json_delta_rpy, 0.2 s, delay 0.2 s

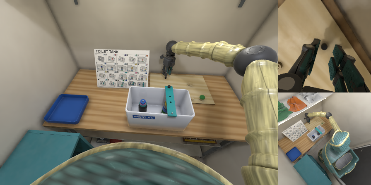R 936 -8 70, 0 -1 -100, 73 -69 1, 31. Base. Camera 126 20 702, 63 17 -75, 26 -97 0

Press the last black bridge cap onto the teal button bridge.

{}
